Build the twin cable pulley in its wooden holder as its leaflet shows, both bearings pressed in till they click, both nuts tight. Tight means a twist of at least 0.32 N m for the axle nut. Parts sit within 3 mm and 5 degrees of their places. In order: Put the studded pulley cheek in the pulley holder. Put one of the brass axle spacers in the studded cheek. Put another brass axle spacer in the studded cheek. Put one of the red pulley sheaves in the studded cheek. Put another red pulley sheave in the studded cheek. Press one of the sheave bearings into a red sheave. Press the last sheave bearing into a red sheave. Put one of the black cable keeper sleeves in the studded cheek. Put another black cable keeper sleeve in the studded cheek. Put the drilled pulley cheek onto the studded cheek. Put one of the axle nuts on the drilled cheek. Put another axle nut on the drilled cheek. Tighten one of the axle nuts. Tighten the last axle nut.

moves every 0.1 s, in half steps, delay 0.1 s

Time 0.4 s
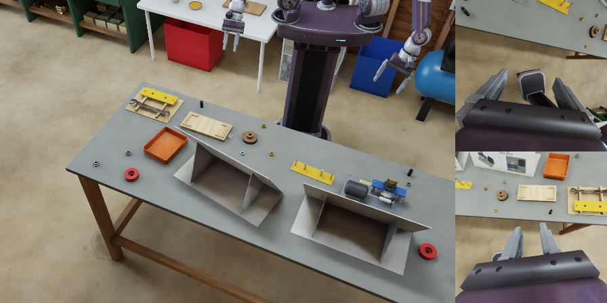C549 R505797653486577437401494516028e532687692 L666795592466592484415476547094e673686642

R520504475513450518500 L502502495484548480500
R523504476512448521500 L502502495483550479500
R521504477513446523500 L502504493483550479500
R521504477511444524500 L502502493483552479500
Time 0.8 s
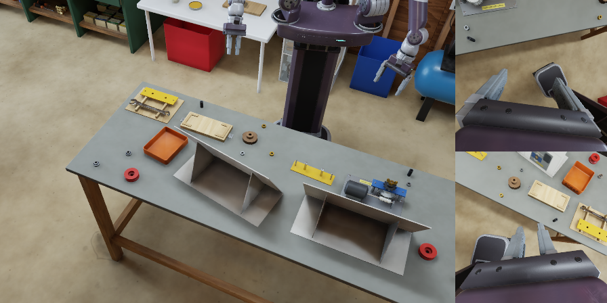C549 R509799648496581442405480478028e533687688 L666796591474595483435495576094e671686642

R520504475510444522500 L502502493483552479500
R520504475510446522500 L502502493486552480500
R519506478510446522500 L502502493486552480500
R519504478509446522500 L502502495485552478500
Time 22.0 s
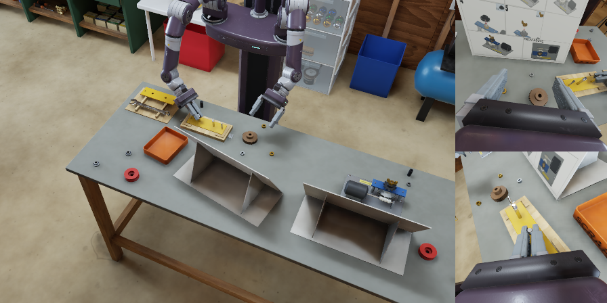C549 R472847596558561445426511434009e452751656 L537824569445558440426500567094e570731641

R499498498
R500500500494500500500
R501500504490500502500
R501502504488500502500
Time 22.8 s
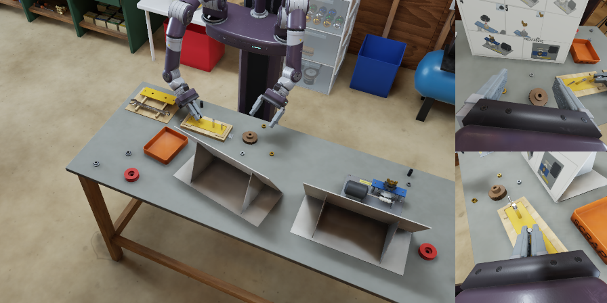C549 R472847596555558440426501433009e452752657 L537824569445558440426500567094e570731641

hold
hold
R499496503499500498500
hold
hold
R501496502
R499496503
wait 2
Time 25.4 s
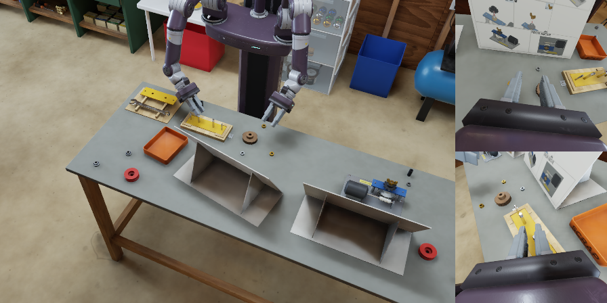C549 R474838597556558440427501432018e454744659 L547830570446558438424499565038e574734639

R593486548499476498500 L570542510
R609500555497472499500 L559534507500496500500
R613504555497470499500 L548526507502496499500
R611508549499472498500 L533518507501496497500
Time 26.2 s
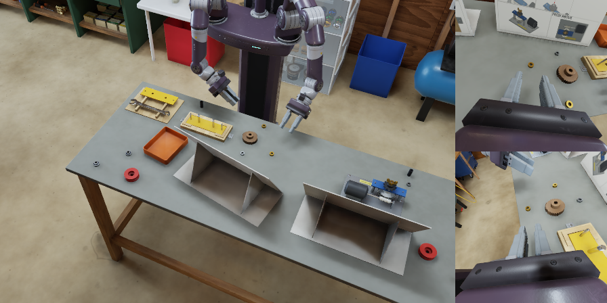C549 R515838612572556459451500413018e474739657 L566841572449558436422500563038e586744636

R548512479
R535510485
R524506489
R511502496
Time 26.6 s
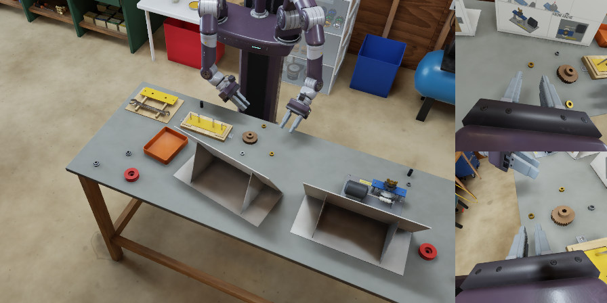C549 R525841608573556461452500412018e482743654 L566841573449558436422500562038e586744636

hold
hold
L482512481
L463526460
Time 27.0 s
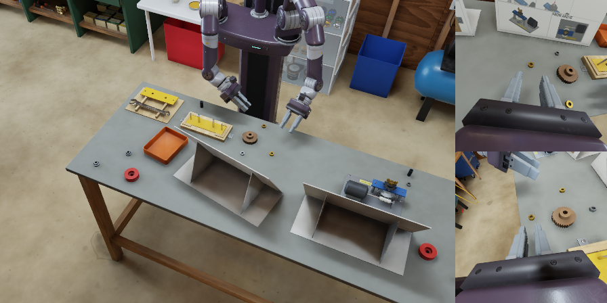C549 R526841607573556460452500412018e483744654 L565841572449558436422500562038e586744636

R500500500 L451538446498500501500
L447540439
L449540447
L461534459
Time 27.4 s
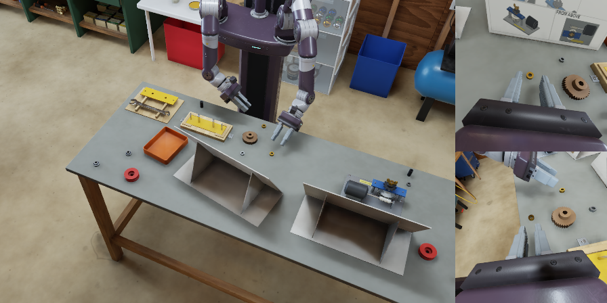C549 R526841607573556460452500412018e484744654 L554851558449557436422500563038e579756627

L475528475
L486522486
L493516492
L494508496
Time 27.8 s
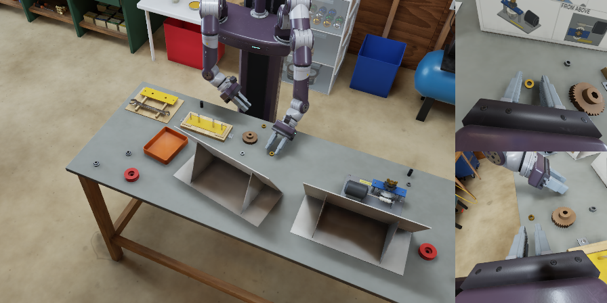C549 R526841607573556460452500412018e484744654 L550856554449557436422500563038e577761624

L497502499
hold
hold
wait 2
R499498503500500500520 L499498503500500500462
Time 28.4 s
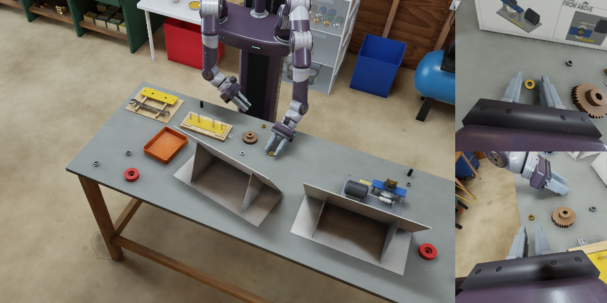C549 R526841607573556460452500412018e484744654 L550857554449557436422500562038e577763624

hold
hold
hold
R503500501 L499492503
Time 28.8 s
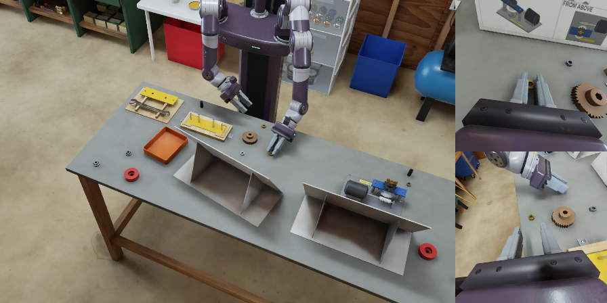C549 R526841607573556460452500412038e484744654 L550857554449557436422500562018e577763623

R520512490 L499468503
R543524479 L498442505
R562534472 L498424518
R569540467 L498418533501502502500
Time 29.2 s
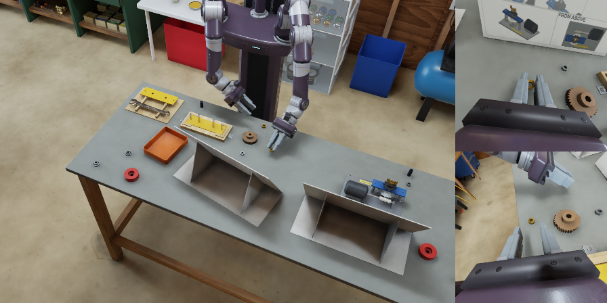C549 R533845603573556461452501412038e487748652 L550849554449557435422500562018e576757625

R560538473498500501500 L495428543501504502500
R545534478 L494444545
R529528487 L495462538
R516524492 L496474527
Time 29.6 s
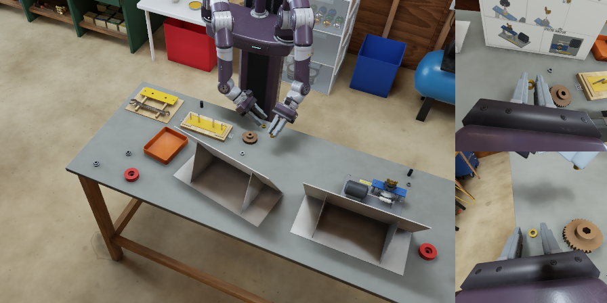C549 R545853597573556461453500412038e496758650 L550836562448557436422500563018e576743633

R507518497 L496482519
R506510498 L499488513500502500500
L499492509
hold
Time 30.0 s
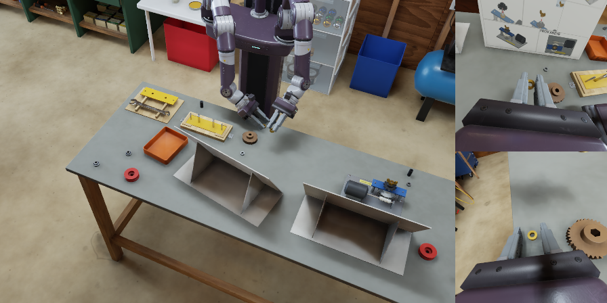C549 R547857596573556461452500412038e498763649 L549833566448557437423500564018e576739636

hold
hold
R499498503500500500462
hold
hold
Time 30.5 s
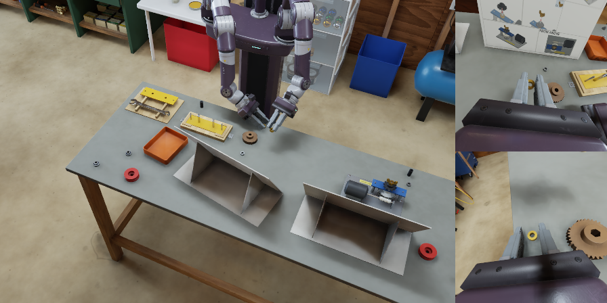C549 R547857596573556460452500412018e498763649 L549832566448557437423500564018e576739636

hold
R499484503
R499458503
R488436509 L486498508500504500500
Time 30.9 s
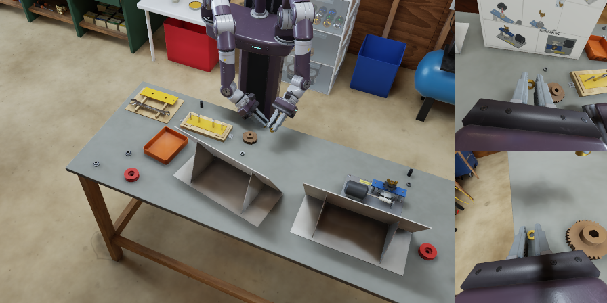C549 R546855596572556460452500412017e498762649 L549833566448557437423500564018e576739636

R469432520 L463496521500510500500
R441438531500502500500 L436496533500516500500
R412454538500506500500 L413496542498522501500
R391470533500514500500 L401498549498526501500
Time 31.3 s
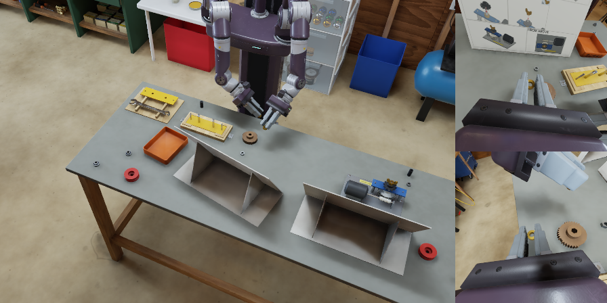C549 R537841601571556459450499413017e494748652 L540832570443557441428500570018e573738637

R381478520501524497500 L394498554500528500500
R376484507502534499500 L392498554500530500500
R372486502500540500500 L393498556501530502500
R371486498500542500500 L399496554501528502500
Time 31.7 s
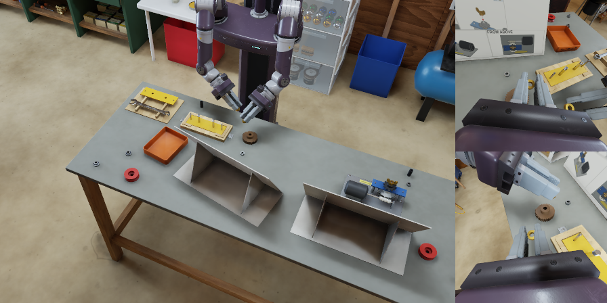C549 R512837604563556446434500425017e479741657 L517833581432557454444500583018e564738639

R371486498501542502500 L411496547500526500500
R378486500501540502500 L425498539500522500500
R391488501500538500500e455486517 L441498531501518502500e484504502
R408490501500532500500e477494507 L458498525499512503500e480504499
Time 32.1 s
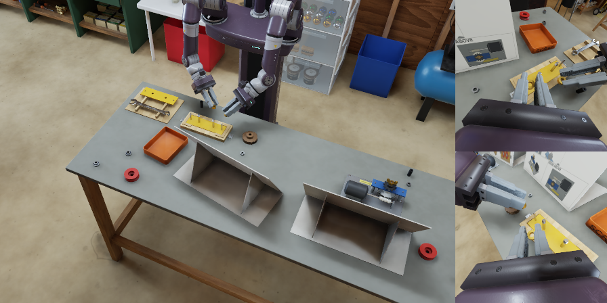C549 R486834603544556430415501447017e467737663 L499832589425557466459500591018e555738640

R425492501501526502500 L472498517498508501500e485502499
R442494501501520502500 L483498511500506500500e491504499
R460496502501514502500 Le497504499
R477496500498508501500
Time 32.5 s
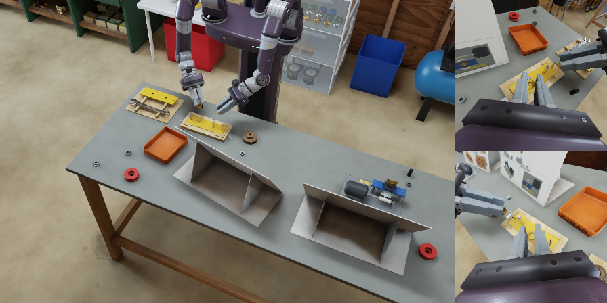C549 R470833603531556423407500463017e460735667 L493832592423557471464500593018e552739641

hold
hold
R501498502
L501498502
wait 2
L483504494
